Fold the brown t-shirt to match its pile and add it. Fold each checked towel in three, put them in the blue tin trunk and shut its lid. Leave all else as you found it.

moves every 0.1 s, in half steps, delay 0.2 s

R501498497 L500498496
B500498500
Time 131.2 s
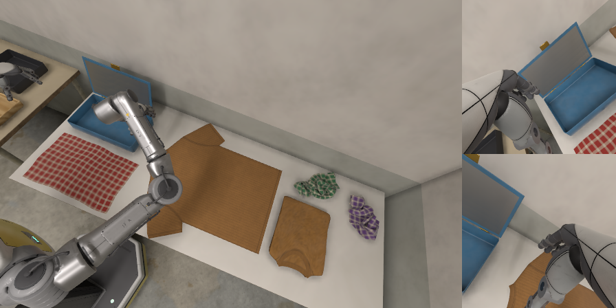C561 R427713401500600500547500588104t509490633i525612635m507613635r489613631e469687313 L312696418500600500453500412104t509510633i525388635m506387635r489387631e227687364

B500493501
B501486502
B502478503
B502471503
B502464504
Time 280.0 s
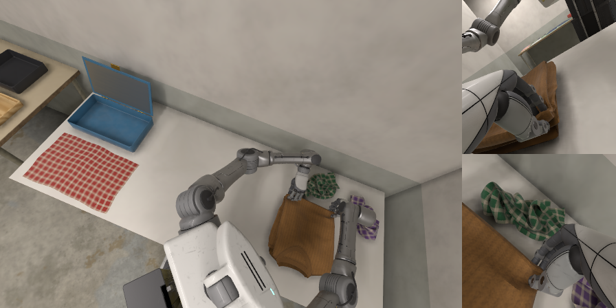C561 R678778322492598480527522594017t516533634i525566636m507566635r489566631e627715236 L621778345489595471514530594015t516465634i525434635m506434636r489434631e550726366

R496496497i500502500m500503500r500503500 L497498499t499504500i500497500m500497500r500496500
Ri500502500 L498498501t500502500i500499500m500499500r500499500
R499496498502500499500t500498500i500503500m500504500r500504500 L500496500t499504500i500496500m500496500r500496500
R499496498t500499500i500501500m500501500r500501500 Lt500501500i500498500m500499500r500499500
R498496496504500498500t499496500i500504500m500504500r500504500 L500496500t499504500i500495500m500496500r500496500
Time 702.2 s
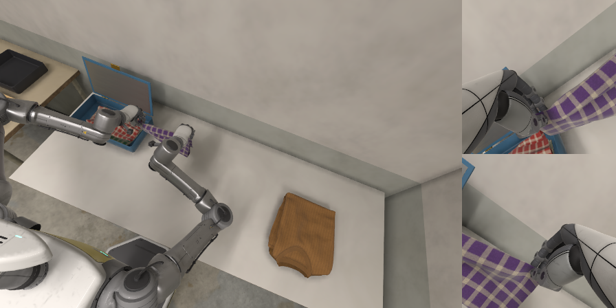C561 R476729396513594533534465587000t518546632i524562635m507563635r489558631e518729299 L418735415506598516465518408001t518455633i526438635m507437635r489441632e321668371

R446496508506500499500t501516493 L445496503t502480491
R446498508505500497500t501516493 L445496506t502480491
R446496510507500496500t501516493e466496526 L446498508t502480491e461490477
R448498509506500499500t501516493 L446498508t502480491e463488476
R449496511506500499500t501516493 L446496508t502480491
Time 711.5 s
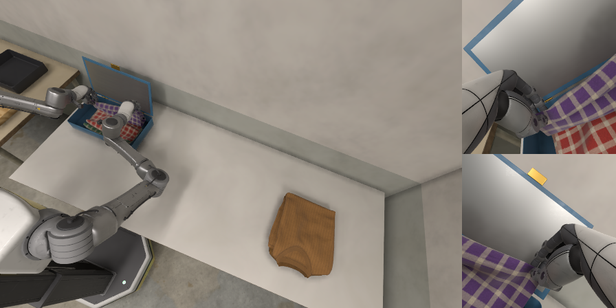C561 R400756450513584552520446582000t518546632i524562635m507563635r489558631e448740338 L341762464505598519476519405001t518455633i526438635m507437635r489441632e255684399

R492516472492504502500t501516493 L494512485502504499500t502480491
R492516472492504502500t501516493e495506496 L495514487502504499500t502480491
R492518472492504502500t501516493e496506497 L495514487t502480491
R492516475490504503500t501516493 L495512487500504500500t502480491
R492516475490504503500t501516493 L494514485500504500500t502480491
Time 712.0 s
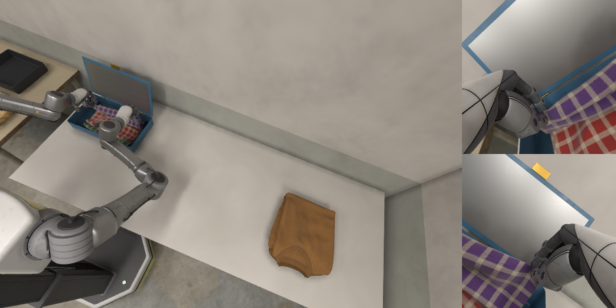C561 R398760444513587547524451584000t518546632i524562635m507563635r489558631e447742336 L340766461506598519473520406001t518455633i526438635m507437635r489441632e253687398

R493516477490504503500t501516493 L494514483502504499500t502480491
R492520475490504503500t501516493 L494514483502504499500t502480491
R493520477490504503500t501516493 L494514483502504499500t502480491
R493520477490504503500t501516493 L494516483502504499500t502480491e499508498
R493518479488504504500t501516493 L494514483502504499500t502480491e499506498
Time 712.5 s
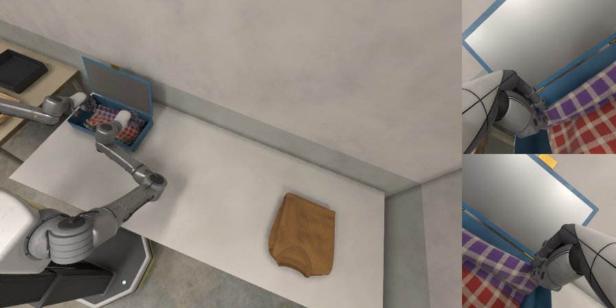C561 R396766438513591539528459587000t518546632i524562635m507563635r489558631e445745335 L338770458507598520470521407001t518455632i526438635m507437635r489441632e250689396

R493520479488504504500t501516493 L494514483t502480491e495510496
R494520480491502505500t501516493 L494514483500504500500t502480491
R494520480491502505500t501516493 L494512485t502480491
R495518482490502503500t501516493 L497512486t502480491
R494518483492502502500t501516493 L497512486500502500500t502480491
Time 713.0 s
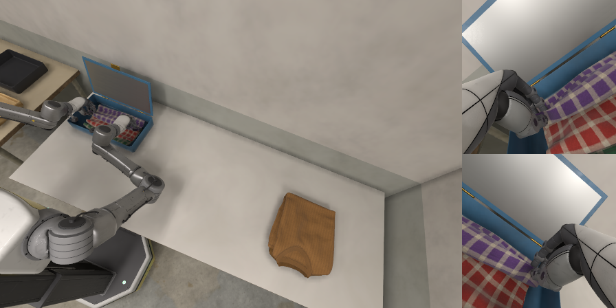C561 R393772432511595530532468589000t518546632i524562635m507563635r489558631e443748333 L336775454508598521467522408001t518455632i526438635m507437635r489441632e248691394

R496518484493502504500t501516493 L495512487t502480491
R496520484493502504500t501516493 L495510487500502500500t502480491
R496518484492502502500t501516493e497504499 L497510486t502480491
R497516486494502501500t501516493e498502501 L498510488t502480491
R498510492496500502500t501516493 L498506492t502480491
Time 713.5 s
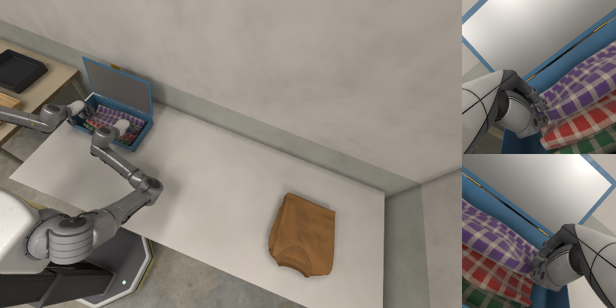C561 R392777428508597523534476591000t518546632i524562635m507563635r489558631e441750331 L335778451508598520466522409001t518455632i526438635m507437635r489441632e247694393

Rt501516493 Lt502480491
Rt501516493 L501498497501502502500t502480491
Rt501516493 Lt502480491
Rt501516493 Lt502480491
R501498497t501516493 Lt502480491
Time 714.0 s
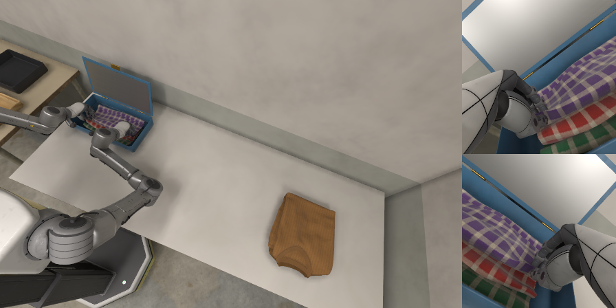C561 R391780426508598519535479591000t518546632i524562635m507563635r489558631e441751331 L334780449508598521465522409001t518455632i526438635m507437635r489441632e246695392

Rt501516493 Lt502480491
Rt501516493 Lt502480491
Rt501516493 Lt502480491
Rt501516493 Lt502480491
Rt501514495i499489496m499494498 Lt502480492
R500498496t500510496i499491497m499495498 L500496496t501486495i497511496m500506498r500501500
R501498493t500509497i499492497 L499496494t500498499i498504498m500502499r500497500
R500496491498500501500t500505498i499495498m500496498r500501500 L498498492498500501500t499507502i499498500m500499500r500495499
R499496494t499498500i500499499m500499499r500504500 L498498492i500499500
R499496494t498490502i501504500m500503500r500508500 L499496494498500501500t498510502i501495501m500496500r500494500
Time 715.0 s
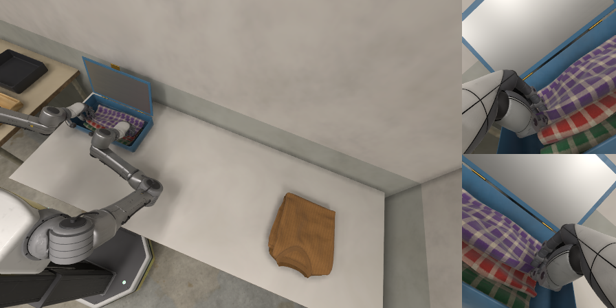C561 R391780426507598519535479591000t518546633i524562635m506563635r489558631e441751331 L334780449508598521464522409002t518456633i524438635m507437636r489441632e246695392

Rt499492501i501502500m500501500r500505500 L499496494t499504500i501498500m500499500r500498500
R500496496t498490502i501506501m500504501r500506500 L501496493498500501500t499504500i500496500m500496500r500496500
R500496496t499497500i500502500m500501500r500502500 L502496495t500499500i500500499m499500500r501500500
R500496496498500501500t499495500i500505500m500504500r500505500 L501494497498500501500t500503500i500497500m500497500r500496500
R501496497t500499500i500501500m500501500r500501500 L500494496t500501500i500499500m500499500r500499500
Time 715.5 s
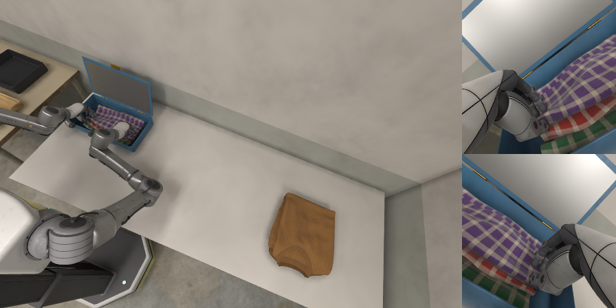C561 R391780425507598519535480592012t516537634i525564635m506565635r489565631e441751331 L334780448507598519464520409014t516465635i525435635m507434635r489434631e246694392

R501494497t499496500i500504500m500504500r500504500 L500494496t499504500i500495501m500496500r500496500
R501492497t500499500i500501500m500502500r500502500 L501492497t500501500i500499500m500499500r500499500
R502484499t499496500i500505500m500505500r500505500 L502482499t499504500i500496500m500496500r500496500
R502472499t500499500i500501500m500502500r500501500 L502472499t500500499i500500499m500499500r500499500
R502462499t499496500i500504500m500504500r500504500 L502462499t499503500i500496500m500496500r500497500
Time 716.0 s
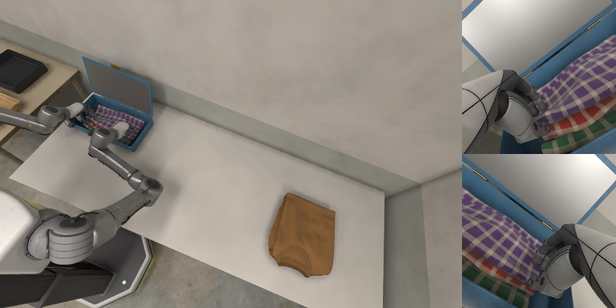C561 R390779425507598518535481592021t515532634i525569635m506569635r489570631e441751331 L333779447507598518464519409021t515468635i525431636m506431636r489430631e245693392

R502456499r500502500 L502456499t499505500i500495500m500495500r500495500e499468503
R501458497 L501456497
R501460497 L500460496
R502462495e504486516 L497462495
R500462491e504486516 L497462495
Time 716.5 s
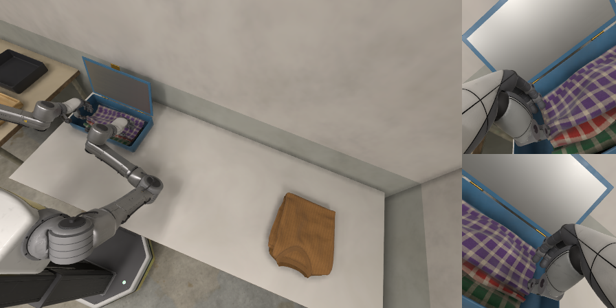C561 R391770425507598518535481592030t515528634i525574635m506574635r489574631e441748334 L334770448507598518464519409032t515473634i525425635m507425636r489424631e244686392

R501464488e502488512 L496464493
R500466491 L497466490
R501478493 L498478492
L500490496
R501498497
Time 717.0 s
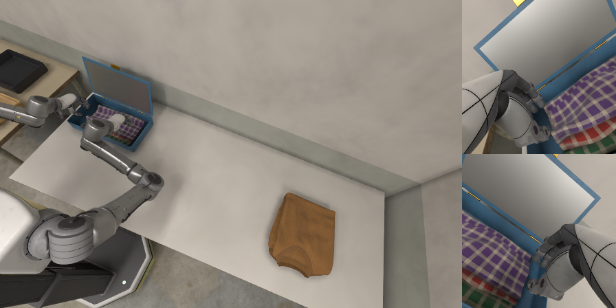C561 R391760424507598518535481592030t515528634i525574635m506574635r489574631e442745336 L333760447507598518464519409034t514474634i525425635m507424636r489424631e242680390

hold
hold
L501498497
R503492494 L506486499
R505482488 L513462504498500501500
R508476485 L522444509496500502500
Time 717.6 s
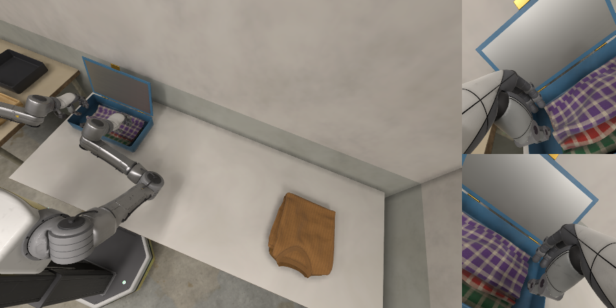C561 R390760423507598518535481592030t515528634i525574635m506574635r489574631e442745337 L333759446507598518464519409034t514474634i525425635m507424636r489424631e242680390

R511476483 L525440509495500503500e521456514
R513476482 L526440511
R513476482 L527442513496500502500
R515480481 L527444513496500502500
R518480482 L528444515496500502500
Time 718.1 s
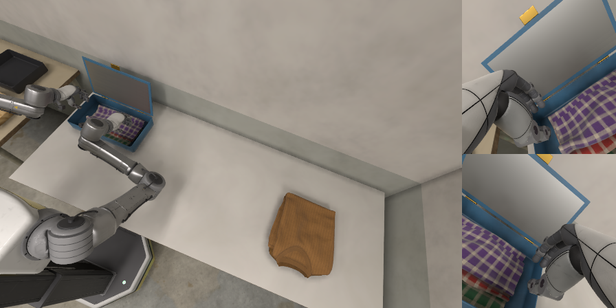C561 R393754420507598518535481592030t515528634i525574635m506574635r489574631e444744336 L338747449506599515464516408034t514474634i525425635m507424636r489424631e245671392

R519484481 L529446517495500503500
R520486478 L532446517495500503500
R522488477 L532446517496500502500t500501500i500499500e536464513
R524490476e522500491 L532444517496500502500
R526492475 L534442518496500502500
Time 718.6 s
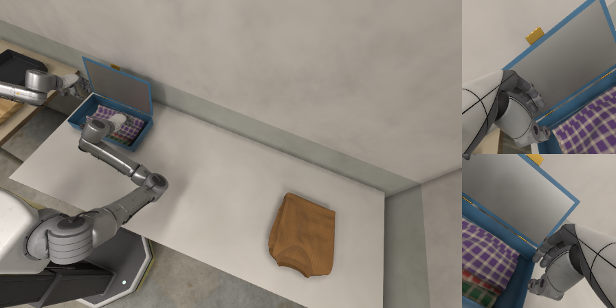C561 R397750416507598518535481592030t515528634i525574635m506574635r489574631e447744334 L345733454504599510464511407034t514474634i525425635m507424636r489424631e252663395

R529492474 L538440521495500503500
R533494472 L539442523495500503500
R536494470498500501500 L540442525495500503500
R539494471 L540444525496500502500
R541494470 L540446525496498502500
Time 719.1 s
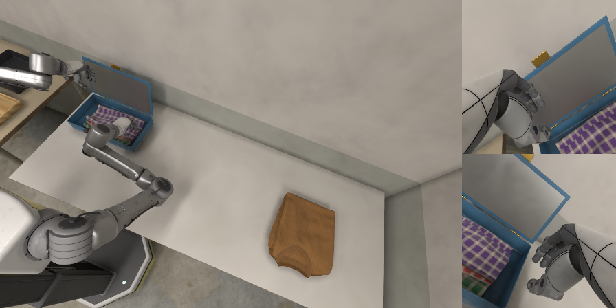C561 R404748409507598518535481592030t515528634i525574635m506574635r489574631e454745329 L354719460502600505464506407035t514475634i525424635m507424636r489424631e261654398

R541494470e535498473 L539452527495498503500m500499500r500499500
R540496468e536496470 L540458529495500503500
R541498470498502501500 L540468529495500503500
R541498470 L538478530495500503500
R541500470 L538486534495500503500
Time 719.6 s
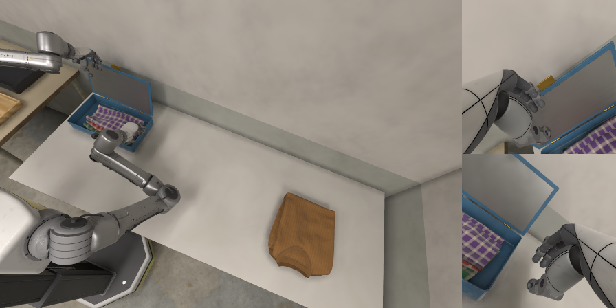C561 R414747402506598517535482592030t515528634i525574635m506574635r489574631e462746321 L364706467500600499464500407035t514475634i525424635m507423636r489423631e275648402

R543502469 L539492541495500503500
R545506470 L542498546495500503500e584512515
R545508470 L542500550493500504500e594516512
R542510472 L536500544495500503500e591520511
R536510474 L525502532496500502500
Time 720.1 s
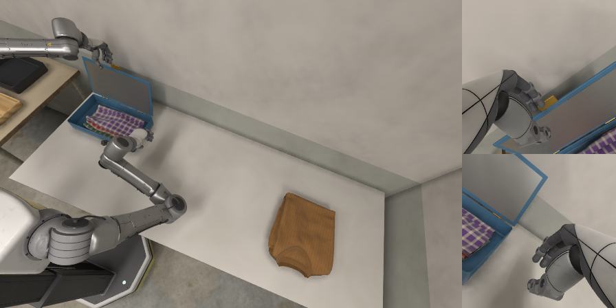C561 R426748394506598516536483592030t515528634i525574635m506574635r489574631e470747310 L374703478497600493464492407035t514475634i525424635m507423636r489423631e292648406

R529508478 L514504518498500501500
R521506485 L504508507
R516506487 L501518502
R515504490 L499528498
R513504491e513492486 L499538498
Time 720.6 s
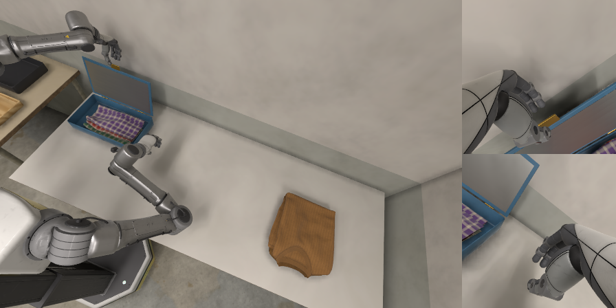C561 R435751389506598516536483592030t515528634i525574635m506574635r489574631e476747299 L381705486496599488464487408035t514475634i525424635m507423636r489423631e307652407

R508504494 L497544499
R504502495 L499536498
L498516496
hold
hold
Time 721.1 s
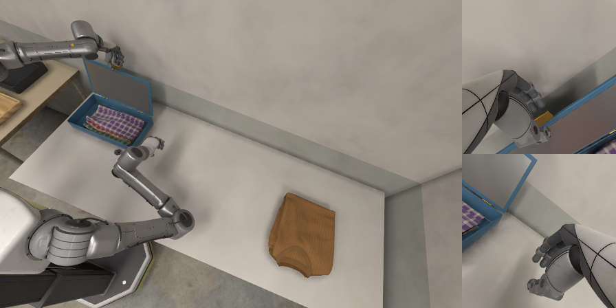C561 R438752387506598516536483592030t515528634i525574635m506574635r489574631e479746295 L381714486496599488464488408035t514475634i525424635m507423636r489423631e307657408

hold
hold
hold
R497500499 L496500497
hold
R497498499
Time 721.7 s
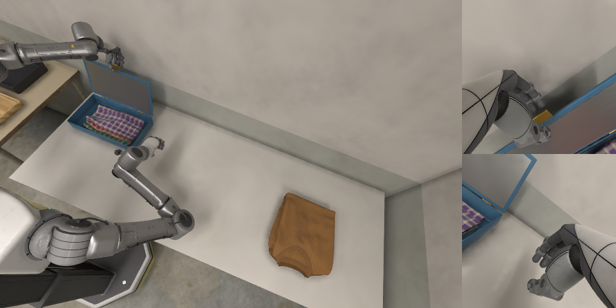C561 R438752387506598516536483592030t515528634i525574635m506574635r489574631e479746295 L381715486496599488464488408035t514475634i525424635m507423636r489423631e306657408

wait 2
Lt500497500i500501500m500502500r500502500
Lt500497499i500501500m500501499r500503500
L497498499t501492498i500503499m500503499
Lt500499500i500502500m500502500
Lt500497500m500501500
Lt499503501i500499501r500501500
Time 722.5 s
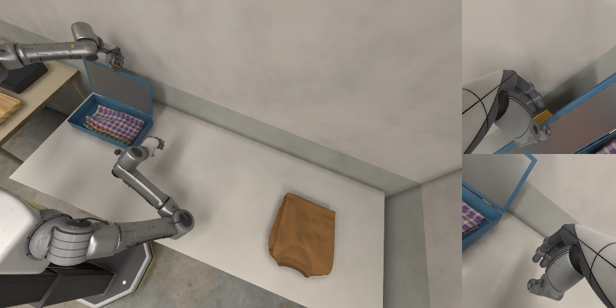C561 R438752387506598516536483592030t515528634i525574635m506574635r489574631e479746296 L381715486496599488464488408030t515471634i525425635m507425635r489425631e306657408

Lt500499500i500502500m500503500r500503500
L498496496t500496499m500501500
Lt501487497i499507498m500504499
Lt500500501i500502500m500501500
Lt500498500i500502500m500501500
Lt499506502i500497501m500499501r500501500
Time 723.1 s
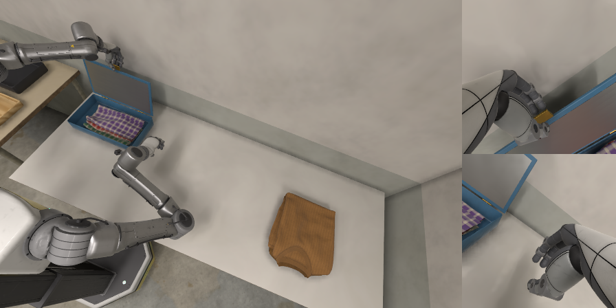C561 R438752387506598516536483592030t515528634i525574635m506574635r489574631e479746295 L381715486496599488464488408021t516466633i525429635m506428635r489428631e306657408

Lt500501501i500502501m500503501r500503500
Lt500497499i500501500m500501500
Lt501487496i499507498m500504498
Lt500499500i500502500m500503500r500502500
L498496496t499503501i500499501m500500501r500503500
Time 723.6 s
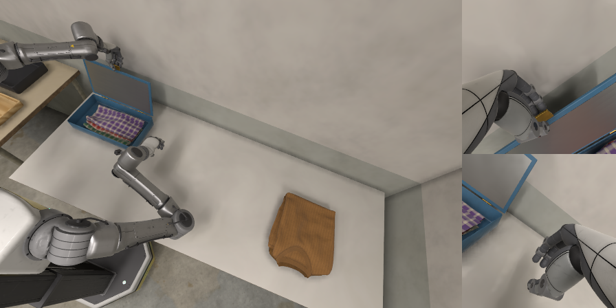C561 R438752387506598516536483592030t515528634i525574635m506574635r489574631e479746295 L381715486496599488464488408018t516465634i525431635m506431635r489431631e306657408

Lt499497499i500502500m500501500r500504500
Lt501483494i499510497m500505498r500502500
Lt500502501i500501500m500502500
Lt499503501i500499500m500499500r500502500
Lt499496499i501500500m500499500r500503500
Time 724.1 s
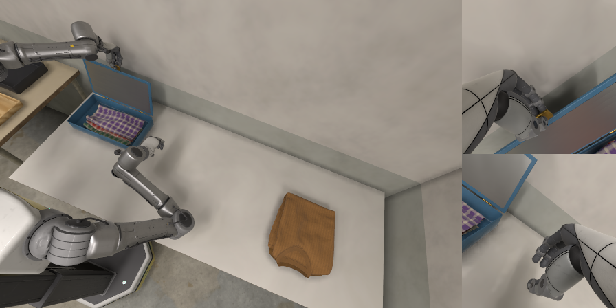C561 R438752387506598516536483592030t515528634i525574635m506574635r489574631e479746295 L381714486496599488464488408004t517457632i524439634m506435634r489435631e306657408

L497498495503500501500t500491497i500505498m500502499r500499500
L494496485504500500500t500491498i500505499
L490492476507500496500t500494498r500502500
L486492469509500495500t499498499m500501500r500504500e463486499
L485494463511500494500t499501500i499502499r500505500e457482495
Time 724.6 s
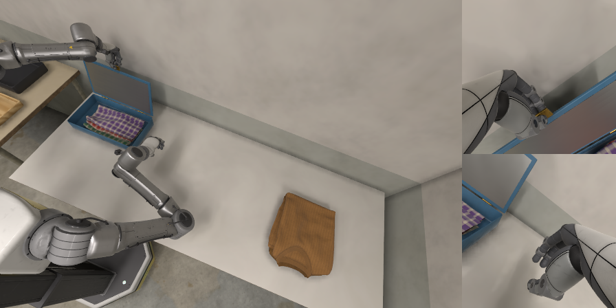C561 R438752387506598516536483592030t515528634i525574635m506574635r489574631e479746296 L380714485496599490464489407002t518456632i525438634m506436634r489435631e304656408

L483496459511500494500t499503501i500501500m500500501e454488494
L482496457512500496500t499503501r500501500
L483498459512500496500t499502501m500499501
L484498461512500494500t499502501i500498501r500496500
L484500461512500494500t499502501
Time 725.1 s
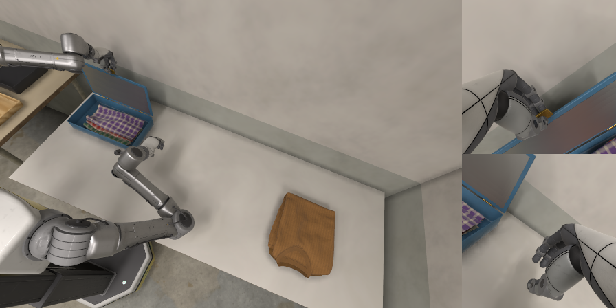C561 R438752387506598516536483592030t515528634i525574635m506574635r489574631e479746295 L377713475500600502464502407005t517458633i525439634m506436635r489439632e290652406

L484502461513500495500t499505501i500497501m500499500r500496500
L484504461513500495500
L483504459514500493500
L483504459516500492500
L483506459515500494500
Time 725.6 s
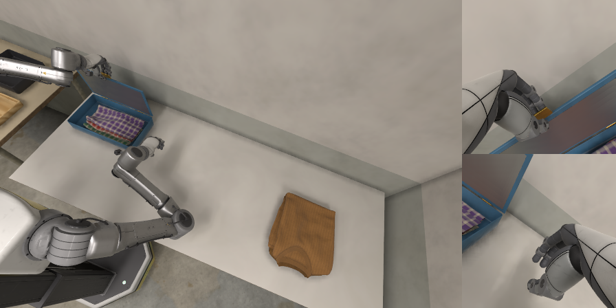C561 R438752387506598516536483592030t515528634i525574635m506574635r489574631e479746296 L373714466505599515465516408012t516463634i525435636m507435635r489434632e278653404

L486506460515502494500e475512495
L486508460513502495500e475514495
L486508460513500495500e476520497
L485512463513500495500e478526498
L485514463512500494500e483526498
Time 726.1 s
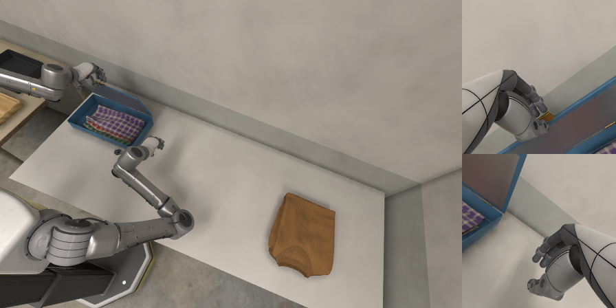C561 R438752387506598516536483592030t515528634i525574635m506574635r489574631e479746295 L370715457511596528465530411013t516464634i525435636m507435635r489434632e269657403

L485516463512500494500
R499498498 L485516463513500495500
L486516464512500496500
L487518466512500496500
L487518466509500495500t500499500
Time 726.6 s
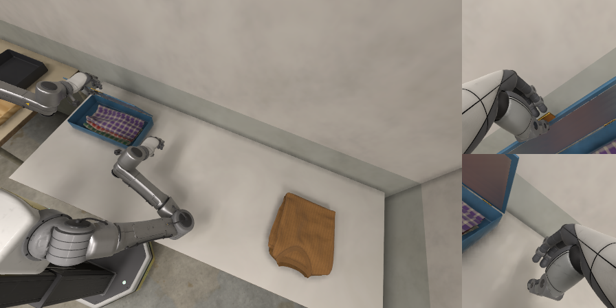C561 R438752387506598516536483592030t515528634i525574635m506574635r489574631e479746295 L366719447515590541468544416013t516465634i525435636m507435635r489434632e263664401

L488520468507500496500
L488520468508500498500e494518501
L488522468508500498500
L491522469507500496500
L490526472505500497500i500499500m500499500
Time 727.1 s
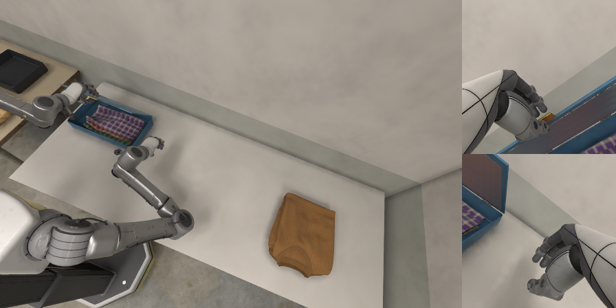C561 R438752387506598516536483592030t515528634i525574635m506574635r489574631e478746295 L362724439518586548469552420014t516465635i525435636m507435635r489434632e260671401

L490526472504500498500
L491524473504500500500
L495514482
L498504492
hold
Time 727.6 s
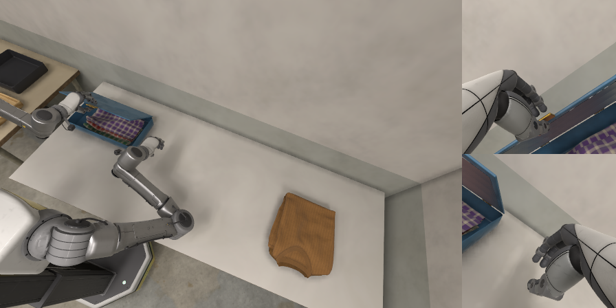C561 R438752387506598516536483592030t515528634i525574635m506574635r489574631e478746295 L360731432520583552470556423015t516465635i525434636m507434635r489434632e259678401

Lt500498499
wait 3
L502498499
hold
Lt500497500
hold
hold
L496510488502500499500r500499500
L493522477504500498500t500498499i500499500m500499500e503518501
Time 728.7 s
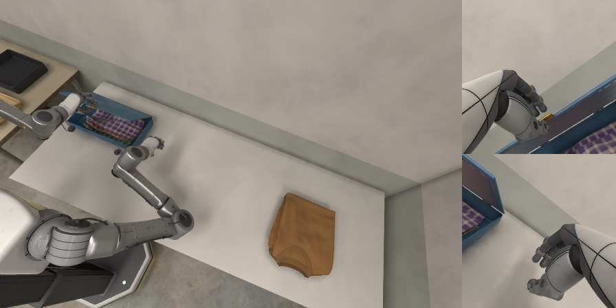C561 R438752387506598516536483592030t515528634i525574635m506574635r489574631e478746295 L360731432520583552470556423015t516465635i525434636m507434635r489434632e259679401

L491528473505500497500r500499500
L492528475t500500499r500499500
L493530477504500498500
L493530477t500501500i500499500m500499500r500499500
L492530480502500499500r500499500
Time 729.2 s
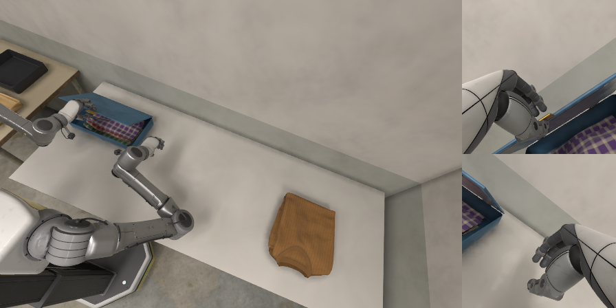C561 R438752387506598516536483592030t515528634i525574635m506574635r489574631e478746295 L358738427521581555471559424016t516465634i525433636m507433635r489433632e259684401

L493530481502500499500i500499500r500499500e504522500
L494530483
L494532483503500501500t500500499i500499500r500499500
L494534483
L494534485502500499500m500499500
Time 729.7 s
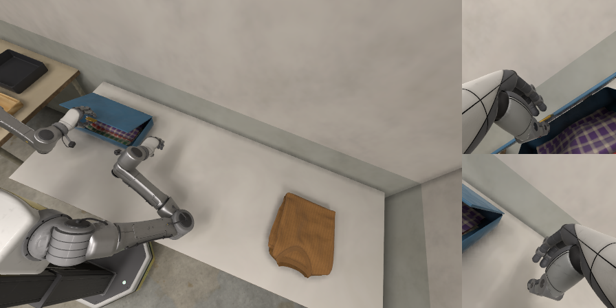C561 R438752387506598516536483592030t515528634i525574635m506574635r489574631e478746295 L356746423522580556471560425019t516467634i525432636m507432635r489432632e259692400

L494534485t500499500e504524498
L494534485i500499500r500499500e506522499
L496532488e506520499
L498530492t500499500m500499500
L498530492
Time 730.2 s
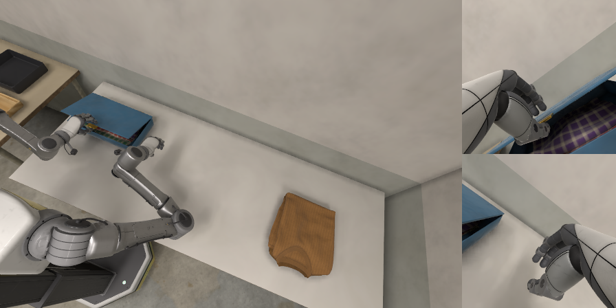C561 R438752387506598516536483592030t515528634i525574635m506574635r489574631e478746296 L355756419522579557472561426021t515469634i525431636m507431635r489431632e260699399

L497530495r500499500
L497528495
L498526496i500499500m500499500
L500526496e509514500
L500524496502500499500e510512502
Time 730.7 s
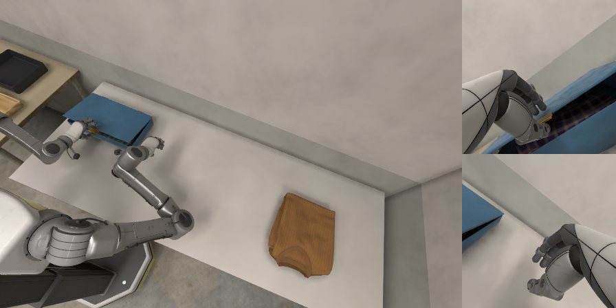C561 R438752387506598516536483592030t515528634i525574635m506574635r489574631e478746296 L354764418522579557472561426023t515470634i525431636m507430635r489429632e261705398

L501520497
L499520498
L499516498
L498514496
L499514498
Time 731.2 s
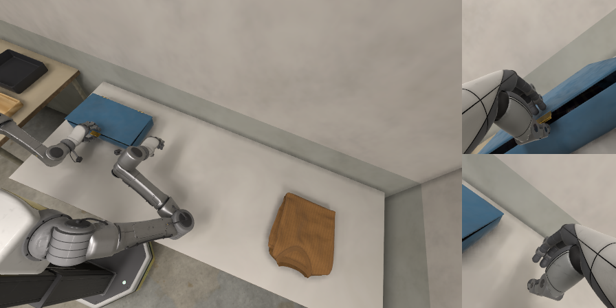C561 R438752387506598516536483592030t515528634i525574635m506574635r489574631e478746296 L354771417522579558472562427024t515470634i525430636m507430635r489429632e262709398

L499514498
L501510497
L499508498
L499508498
L499506498
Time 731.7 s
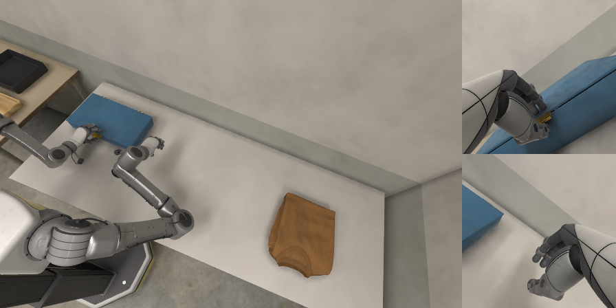C561 R438752387506598516536483592030t515528634i525574635m506574635r489574631e478746296 L354774417522579558472562427024t515470634i525430636m507430635r489429632e263712397

hold
L500506500
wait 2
Rt500499500i500501500m500501500r500502500 L499504498t500501499i500497499m500499501r500497500
L499502498r500498500
Rt500498500i500502500m500502500r500503500 L498500496t499505499i500495499m500496501r500495500e505492504
Rr500501500 L497498495t499504501i500498501m499497501r500498500e505492504
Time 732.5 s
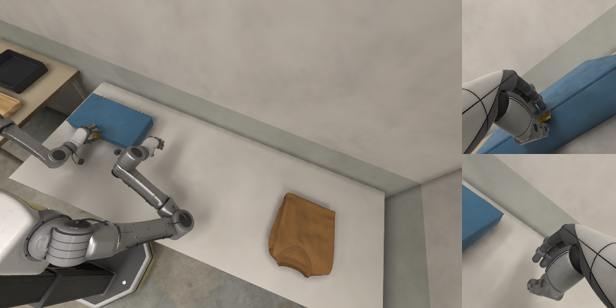C561 R438752387506598516536483592031t515528634i525574635m506574635r489574631e478746296 L354775417522578558472562427024t515469634i525429635m507428635r489429632e263713397

Rt500497500i500503500m500503500r500502500 L499496494t499506501i500496501m499494501r500495500e501496502
Rt500498500i500501500m500501500r500501500 L498494492t499503501i500498501m500497500r500497500
Rt499496500i500504500m500504500r500504500 L496492488t499505500i500496500m500496499r500495500
Rt500499500i500501500m500501500r500501500 L494494483t500501500i500500499m501501499r500500499
Rt499496500i500504500m500504500r500504500 L492494480498500501500t500503500i500497500m500498500r500497500
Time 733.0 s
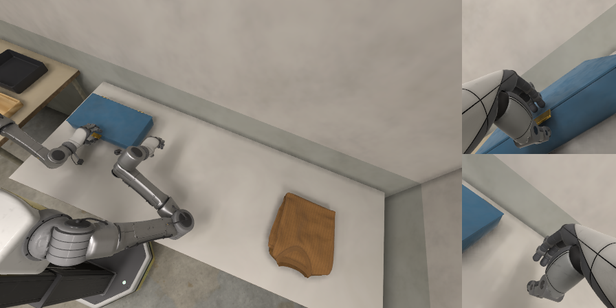C561 R438752387506598516536483592036t514525634i525577635m506577635r489577631e478746295 L354775417522579558472562427035t514475634i525424636m506423636r489423632e263712397

Rt500499500i500501500m500501500r500501500 L490494476t500501500i500499500m500499500r500499500
Rt499496500i500504500m500504500r500504500 L489494479498500501500t499504500i500495500m500496500r500495500
Rt500499500i500501500m500501500r500501500 L491492482498500501500t500501500i500499500m500499500r500499500
Rt499496500i500504500m500504500r500504500 L492486488496500502500t499504500i500496500m500496500r500497500
Rt500499500i500501500m500501500r500501500 L491480491493500504500t500501500i500499500m500499500r500499500e492476506
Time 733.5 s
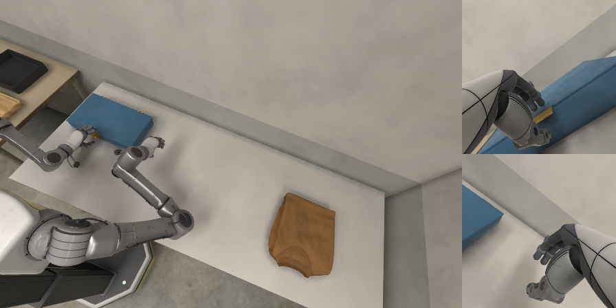C561 R438752387506598516536483592044t514521634i525581635m506581635r489581631e478746295 L352773411522579557471561426043t514479634i525420635m506420635r489419631e261713396

Rt499496500i500504500m500504500r500504500 L491472496488500504500t499504500i500496500m500496500r500496500e488462508
Rt499493500i500506500m500506500r500506500 L490468498488500504500t499506500i500494500m500494500r500493500
Rt499493500i500507500m500507500r500507500 L495478498492500502500t499508500i500493500m500493500r500493500
Li500495500m500495500r500495500
hold
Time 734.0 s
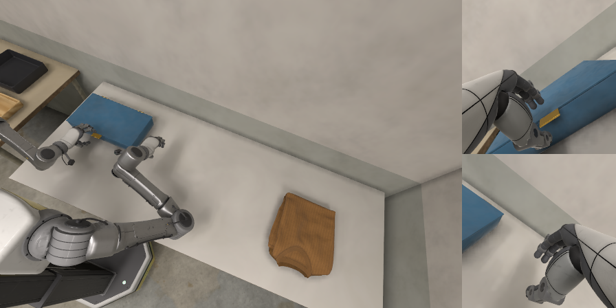C561 R438752387506598516536483592054t513516634i525586635m506586635r489587631e478746296 L349768410520584551470554422053t513483634i525415635m506414635r489414631e258707396

hold
B499500500
B490500500
B475500500
L498494492 B461500500
